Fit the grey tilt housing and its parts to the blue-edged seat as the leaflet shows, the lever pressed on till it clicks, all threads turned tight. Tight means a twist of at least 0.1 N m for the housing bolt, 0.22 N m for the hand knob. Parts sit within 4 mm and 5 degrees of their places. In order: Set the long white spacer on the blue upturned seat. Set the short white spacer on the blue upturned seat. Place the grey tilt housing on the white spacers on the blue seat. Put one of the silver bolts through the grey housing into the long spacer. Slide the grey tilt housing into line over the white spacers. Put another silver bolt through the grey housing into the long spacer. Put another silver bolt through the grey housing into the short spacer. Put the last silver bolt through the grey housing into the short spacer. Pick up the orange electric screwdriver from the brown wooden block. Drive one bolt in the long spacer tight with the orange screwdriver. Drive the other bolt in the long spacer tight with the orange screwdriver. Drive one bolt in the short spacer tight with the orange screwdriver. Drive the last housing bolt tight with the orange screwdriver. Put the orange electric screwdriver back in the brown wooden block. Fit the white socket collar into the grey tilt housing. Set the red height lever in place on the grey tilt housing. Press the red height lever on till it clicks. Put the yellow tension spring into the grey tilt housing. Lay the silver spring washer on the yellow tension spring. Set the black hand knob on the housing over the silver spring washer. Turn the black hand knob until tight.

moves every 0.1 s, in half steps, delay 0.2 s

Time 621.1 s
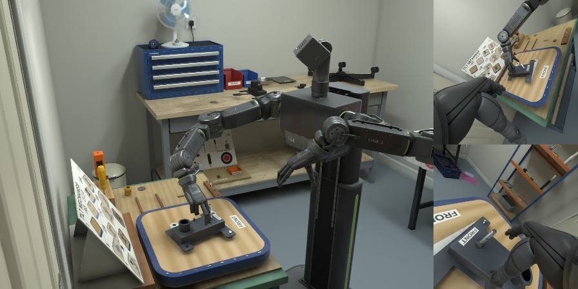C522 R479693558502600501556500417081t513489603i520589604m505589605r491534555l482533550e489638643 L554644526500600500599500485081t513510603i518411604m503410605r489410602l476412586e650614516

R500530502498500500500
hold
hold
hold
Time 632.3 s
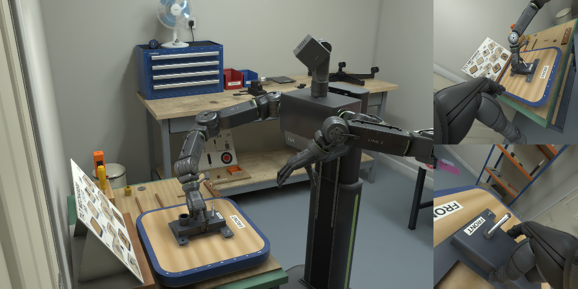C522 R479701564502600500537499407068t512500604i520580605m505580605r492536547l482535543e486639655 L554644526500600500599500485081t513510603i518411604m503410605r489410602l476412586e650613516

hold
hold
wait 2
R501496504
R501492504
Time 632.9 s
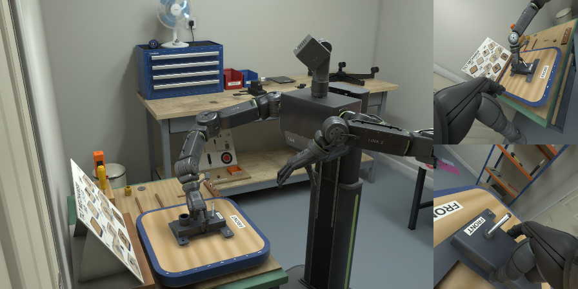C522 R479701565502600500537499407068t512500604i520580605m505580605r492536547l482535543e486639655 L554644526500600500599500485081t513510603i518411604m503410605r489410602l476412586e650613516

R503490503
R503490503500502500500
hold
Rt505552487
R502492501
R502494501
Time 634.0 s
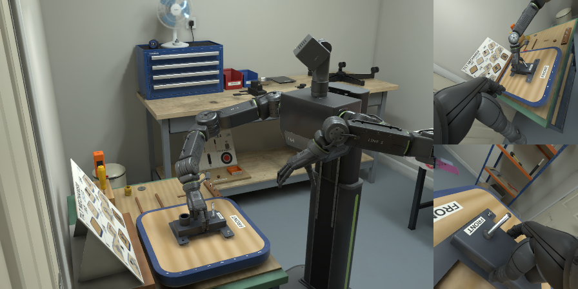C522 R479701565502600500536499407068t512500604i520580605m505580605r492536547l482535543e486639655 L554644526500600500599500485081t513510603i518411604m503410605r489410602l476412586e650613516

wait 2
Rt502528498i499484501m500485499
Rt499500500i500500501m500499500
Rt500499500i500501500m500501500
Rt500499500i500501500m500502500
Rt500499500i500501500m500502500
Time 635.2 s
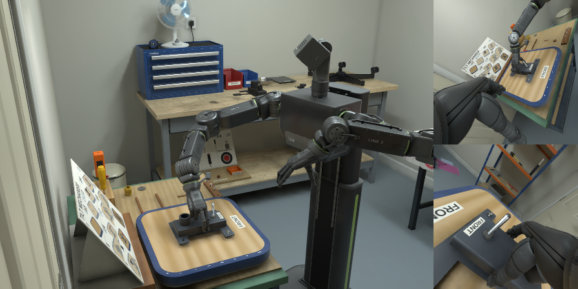C522 R479701565502600500536499407081t513491604i520589604m505588606r492535549l482534545e486639655 L554644526500600500599500485081t513510603i518411604m503410605r489410602l476412586e650613516

Rr500500502l500500503
hold
hold
Rr500500502
Rl500500501
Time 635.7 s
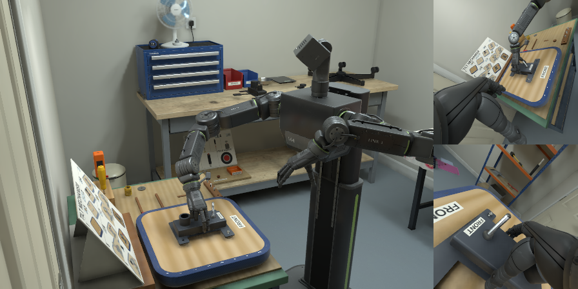C522 R479701565502600500536499407081t513490603i520589604m505589605r492534554l482534549e486639655 L554644526500600500599500485081t513510603i518411604m503410605r489410602l476412586e650613516

Rr500499502
R500494502r500499502l501499501
R500486502
R500470502
R500450502
R500436502
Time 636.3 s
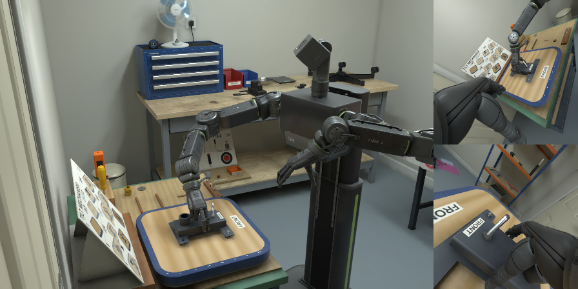C522 R479700565502600500536499407081t513490603i520589604m505589605r492533556l482533550e485638655 L554644526500600500599500485081t513510603i518411604m503410605r489410602l476412586e650613516

R500428502
R500434502
R501446504e496472499
R501464504e498480499
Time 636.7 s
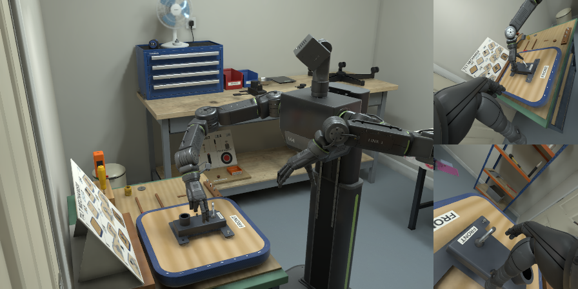C522 R479689565502600500536499407081t513490603i520589604m505589605r492533556l482533550e484633657 L554644526500600500599500485081t513510603i518411604m503410605r489410602l476412586e650613516

Re499488496
hold
hold
hold
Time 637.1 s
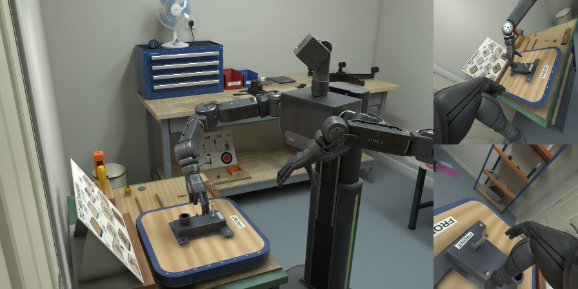C522 R479685565502600500536499407081t513490603i520589604m505589605r492533556l482533550e484630657 L554644526500600500599500485081t513510603i518411604m503410605r489410602l476412586e650613516

R500484502t500502501i500493502m500498500 Le496508499
R501468506t500508501i500487501m500492500
R503452522500504500500t500512501i500485501m500489500
R506446544500506500500t500512501i500489500m500489500
R511456578500512500500i500489500m500488500
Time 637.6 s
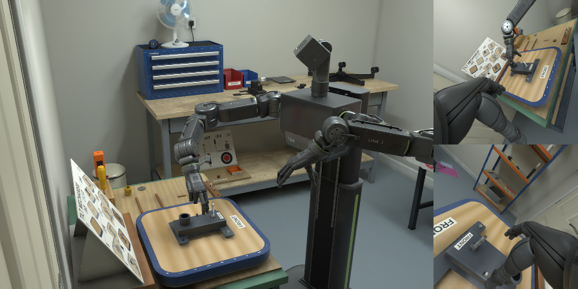C522 R479682565502600500536499407077t512493604i520580606m505585605r492533556l482533550e484629659 L554644526500600500599500485081t513510603i518411604m503410605r489410602l476412586e650614516

R513472606498516500500i500488500m500488500
R515492628498520500500t500503498i500488500m500488500e498480634
R515502640500522500500t500507499i500488500m500488500
R516510644500522498500t500510500i500495500m500488500
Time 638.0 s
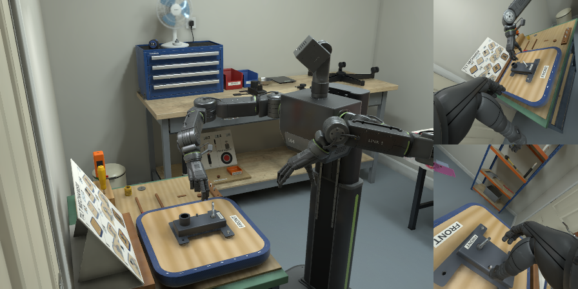C522 R481676577501600499529499404052t513504605i520565605m505570606r492533556l482533550e482625675 L554644526500600500599500485081t513510603i518411604m503410605r489410602l476412586e650614516

R518514644500522498500t500511500i500495500m500494500
R518518642500522500500t500511500m500494500
R520524641502522500500i500499500m500499500
R519532639502522500500t501511497i499493498m500492497r500501499l500500499
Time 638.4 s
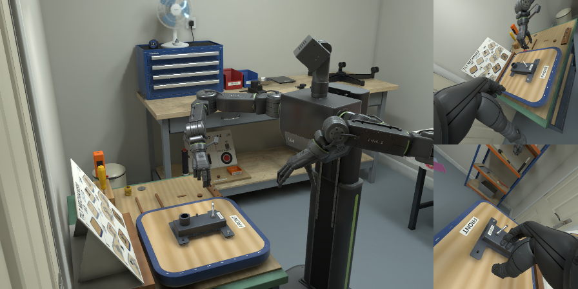C522 R483677599501600498517498401031t513514605i520557606m505558606r492533556l482533550e487624699 L554644526500600500599500485081t513510603i518411604m503410605r489410602l476412586e650614516

R519540639502522500500t500501500i500499500m500499500r499500500l500500501
R517546638502522500500t500504499i500498499m500498499l500500501
R516548636502520500500t501517495i499493498m500493498r500500498l500500499
R518552635504520499500t500500501i500502500m500501500r500501500l500500499
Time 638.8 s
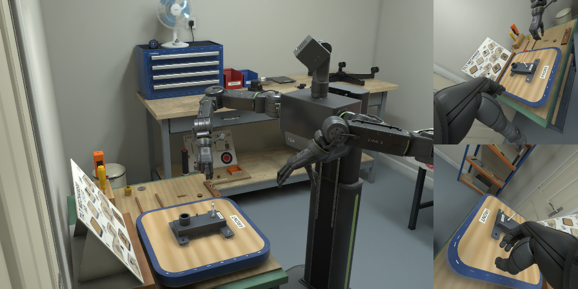C522 R486682622500600498504498400018t513523604i520553605m505554605r492534555l482533550e499626720 L554644526500600500599500485081t513510603i518411604m503410605r489410602l476412586e650614516

R517554632504520499500t499497501m500503501l501500500
R516558626504520499500t499491503r500500501l500500501e600496574
R516564616502518501500
R514572591502514501500
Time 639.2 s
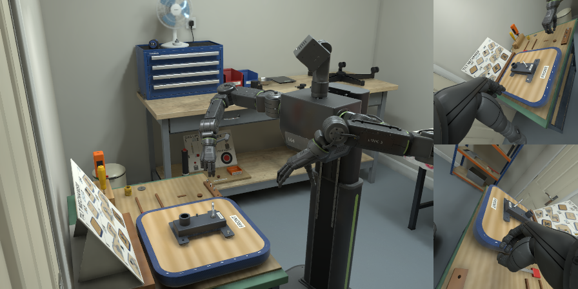C522 R489691643500600499493499400017t513525604i520554605m505554605r492534555l482533550e515626735 L554644526500600500599500485081t513510603i518411604m503410605r489410602l476412586e650614516

R510578566502510500500
R505570536
R502554516
R503532505
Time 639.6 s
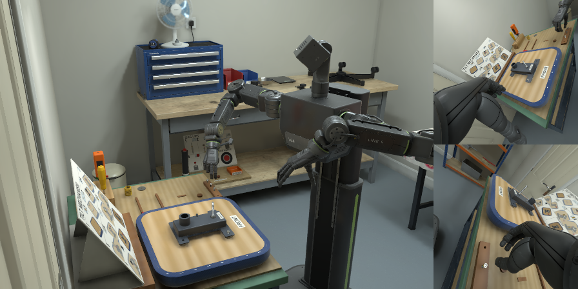C522 R491703658500600500485500401020t512523605i520555605m505556605r492534555l482533550e522625740 L554644526500600500599500485081t513510603i518411604m503410605r489410602l476412586e649614516

hold
R502502501500500502500
hold
hold
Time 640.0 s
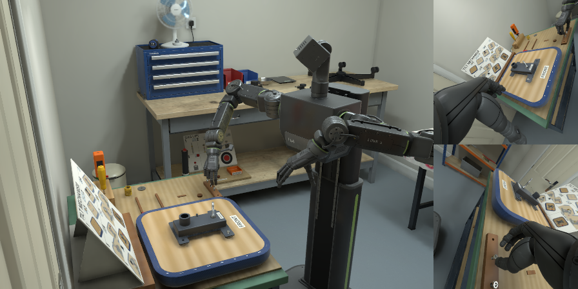C522 R491708659500600500484500401020t512523605i520555605m505556605r492534555l482533550e521626739 L554644526500600500599500485081t513510603i518411604m503410605r489410602l476412586e649614516

hold
hold
hold
R502500500
R504500499
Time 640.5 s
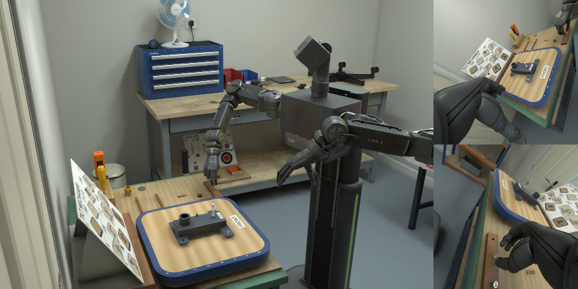C522 R491708659500600500484500401020t512523605i520555605m505556605r492534555l482533550e521626739 L554644526500600500599500485081t513510603i518411604m503410605r489410602l476412586e649614516

hold
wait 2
R500506500
R499514502
R499526502
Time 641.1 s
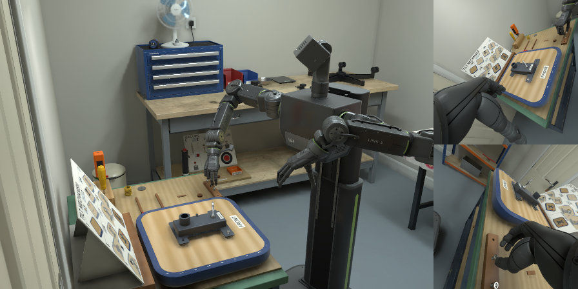C522 R491708659500600500484500401020t512523605i520555605m505556605r492534555l482533550e521626739 L554644526500600500599500485081t513510603i518411604m503410605r489410602l476412586e649614516

R499534504
R499532502
R500522502
R500512502
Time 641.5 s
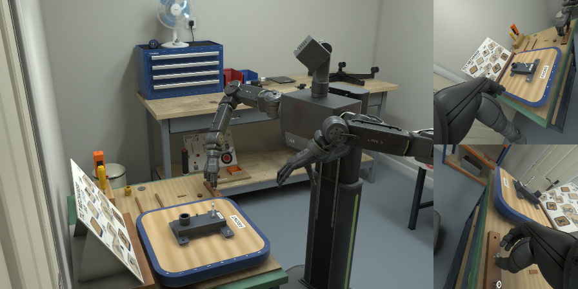C522 R491713659500600500484500401020t512523605i520555605m505556605r492534555l482533550e518627737 L554644526500600500599500485081t513510603i518411604m503410605r489410602l476412586e649614516

hold
hold
hold
hold
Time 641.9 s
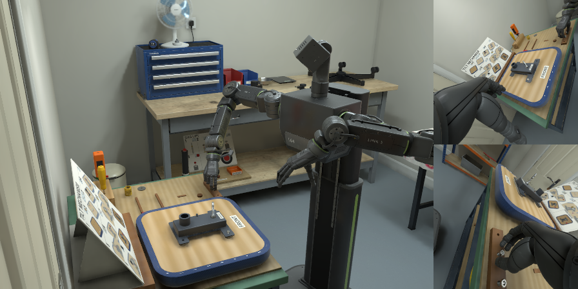C522 R491715659500600500484500401020t512523605i520555605m505556605r492534555l482533550e517627736 L554644526500600500599500485081t513510603i518411604m503410605r489410602l476412586e649614516

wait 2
Rt500507500i500497500m500495500
hold
Ri500496500m500495500
Rt500506500i500496500m500495500
Rt500505500i500496500m500495500
Rt500505500i500496500m500495500
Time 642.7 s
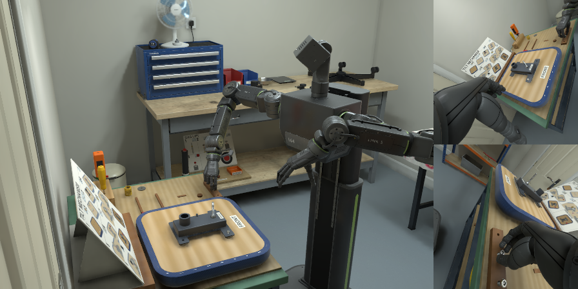C522 R491715659500600500484500401010t512529605i520552605m505551605r492534555l482533550e517627736 L554644526500600500599500485081t513510603i518411604m503410605r489410602l476412586e649614516

Rt500501499i500496500m500500499
Rt500506498i500499500m500498499l500500499
Rr500500498l500500498
Rt501507498m500497499
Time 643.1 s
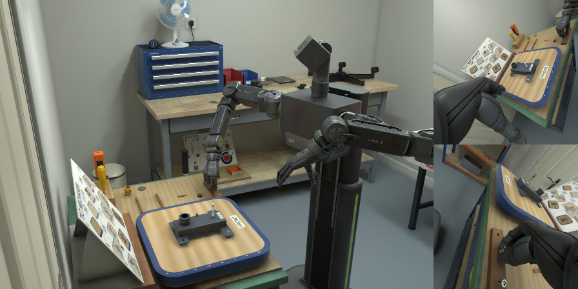C522 R491715659500600500484500401005t512531605i520549606m505548605r492534555l482533550e517627736 L554644526500600500599500485081t513510603i518411604m503410605r489410602l476412586e649614516

Ri499498499r500500497l501500498
R502496500t501505499i499497499l501501498
R502492500
R502488500
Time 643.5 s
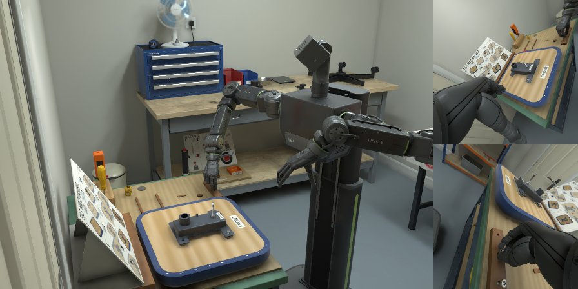C522 R491715659500600500484500401004t513533604i520550606m505548605r492534553l482533548e517627736 L554644526500600500599500485081t513510603i518411604m503410605r489410602l476412586e649614516

R502488501r500501499l500500499
hold
hold
hold
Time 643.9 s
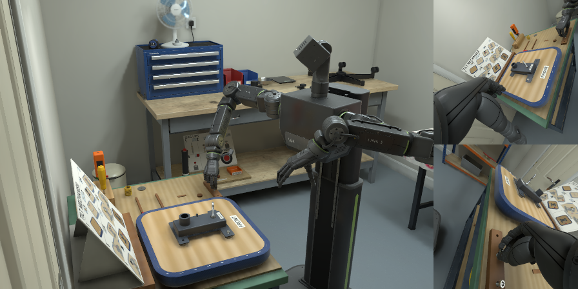C522 R491714659500600500484500401004t513533605i520550606m505547605r492534552l482534546e518627737 L554644526500600500599500485081t513510603i518411604m503410605r489410602l476412586e649614516

hold
R500492500
R502484500
R501470498
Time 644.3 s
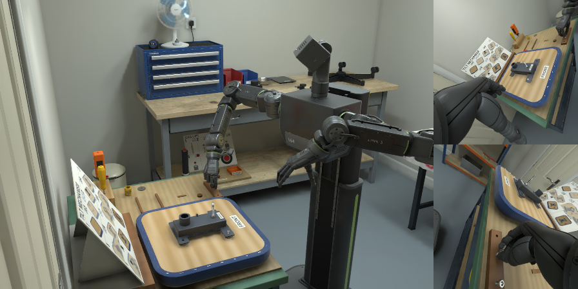C522 R491713659500600500484500401004t513533605i520550606m505547605r492535551l482534546e518626737 L554644526500600500599500485081t513510603i518411604m503410605r489410602l476412586e649614516

R502458491
R503446468
R501442444
R502440415
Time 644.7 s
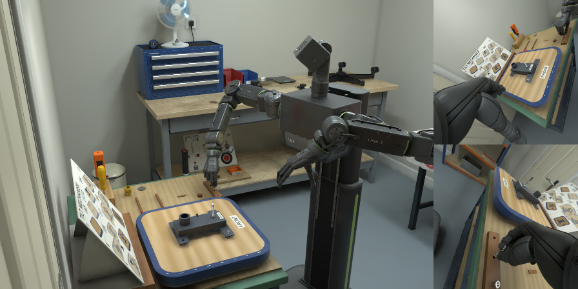C522 R491708658500600500484500401004t513533605i520550606m505547605r492535551l482534546e520626738 L554644526500600500599500485081t513510603i518411604m503410605r489410602l476412586e649614516

R501444393
R501446378
R501448370498498500500
R503454368t499504498i499496498r500500499e406504401
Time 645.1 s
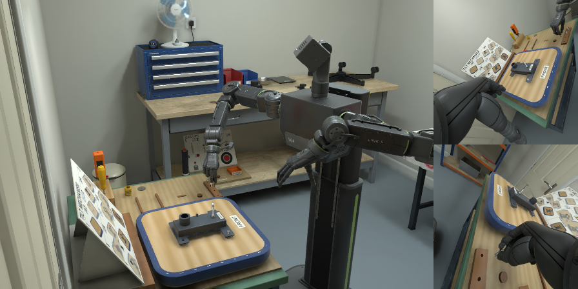C522 R491699645500600501484501401004t513533605i520550606m505547605r492535551l482534546e511627732 L554644526500600500599500485081t513510603i518411604m503410605r489410602l476412586e649614516

R502462364e407498387
R502476364e413496377
R502486362e422502365
R503496361e434504362
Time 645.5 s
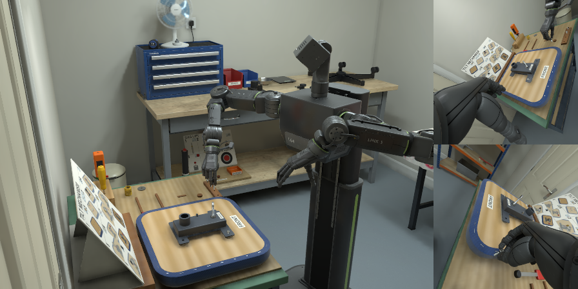C522 R490692623500600500485500401004t512532605i520549605m505547605r492535551l482534546e495628715 L554644526500600500599500485081t513510603i518411604m503410605r489410602l476412586e650614516

R502502364
R502512380
R503522401t501506499i500498500m500499500
R502528434
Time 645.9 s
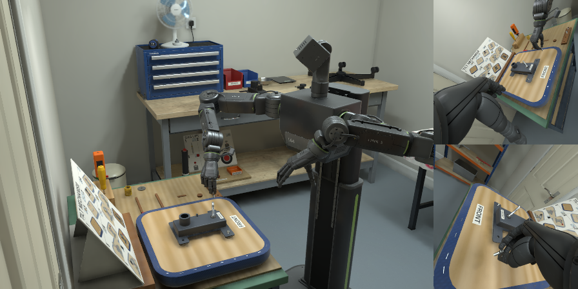C522 R490692600500600501485501401004t512532604i520549605m505547605r492535551l482534546e485629693 L554644526500600500599500485081t513510603i518411604m503410605r489410602l476412586e650614516

R501528463
R501520485
R501510498t501504499i499496499m500497499
hold
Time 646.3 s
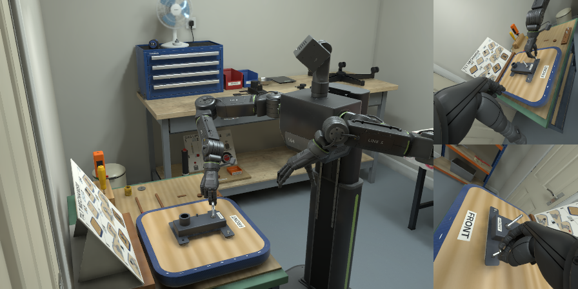C522 R490696589500600500485501401003t512533605i520550605m505548606r492535551l482534546e483632683 L554644526500600500599500485081t513510603i518411604m503410605r489410602l476412586e650614516

hold
hold
hold
hold
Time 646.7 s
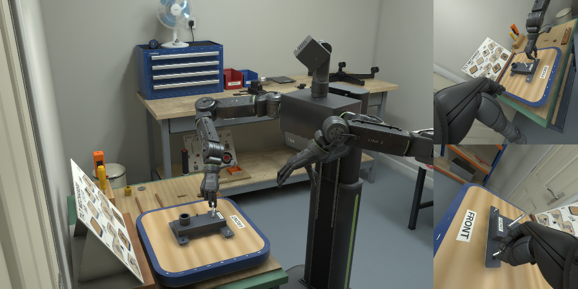C522 R490697589500600500485500401003t512533605i520549605m505547606r492535551l482534546e483632683 L554644526500600500599500485081t513510603i518411604m503410605r489410602l476412586e650614516

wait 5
R501500504
hold
hold
R500498502
hold
Rt502505498i499497499m500498499
R500500502500500502500
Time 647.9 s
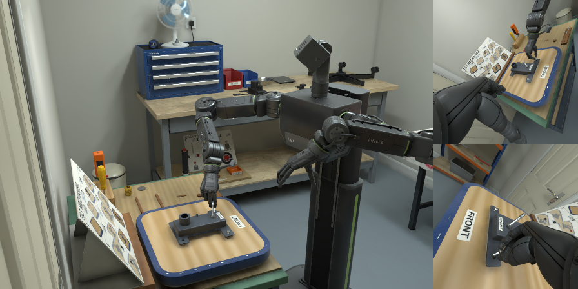C522 R490697589500600500485500401003t512533605i520549605m505547606r492535551l482534546e483632684 L554644526500600500599500485081t513510603i518411604m503410605r489410602l476412586e650614516

R501500504500500508500
R501500504499500513500
R501500504499500513500
R499500504498500511500
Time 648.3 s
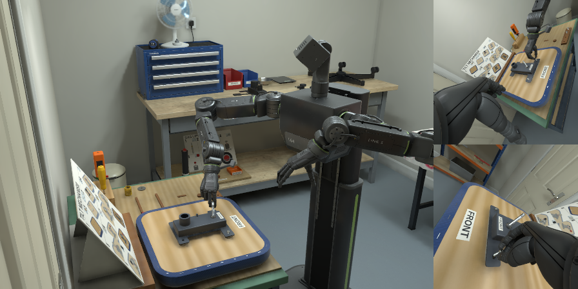C522 R490697589498600500485500401003t514533605i520549605m505547605r492535551l482534546e483632684 L554644526500600500599500485081t513510603i518411604m503410605r489410602l476412586e650614516

R501502504
R500504502t500505499
R502508501
R500510500
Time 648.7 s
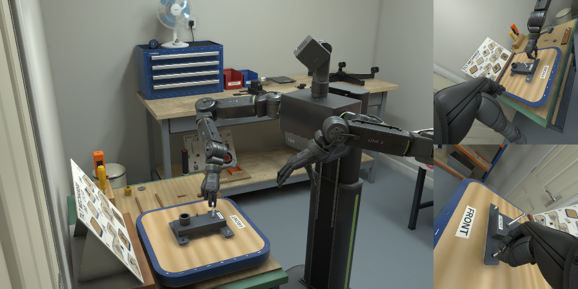C522 R489697589492600500485499401003t514533605i520549605m505547605r492535551l482534546e484633684 L554644526500600500599500485081t513510603i518411604m503410605r489410602l476412586e650614516

R500510502
R500510502
R500510502
R500512502
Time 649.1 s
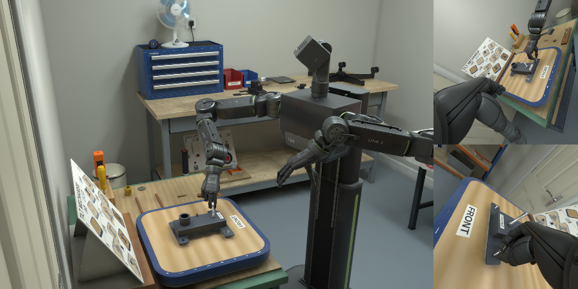C522 R489699589492600500485498401004t513533605i520549605m505547605r492535551l482534546e484634684 L554644526500600500599500485081t513510603i518411604m503410605r489410602l476412586e650614516

R500512502
hold
R500504502
Rt499505498
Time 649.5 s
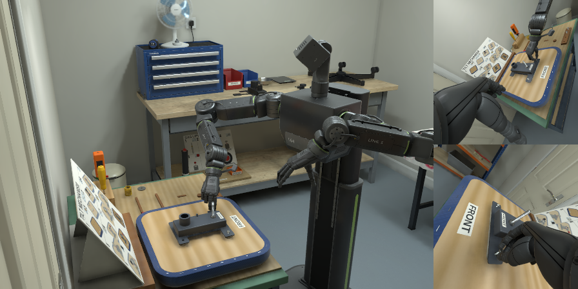C522 R489701589492600500485499401004t513533605i520549605m505547605r492535551l482534546e484635683 L554644526500600500599500485081t513510603i518411604m503410605r489410602l476412586e650614516

hold
hold
hold
Rt500502500i500499500m500499500
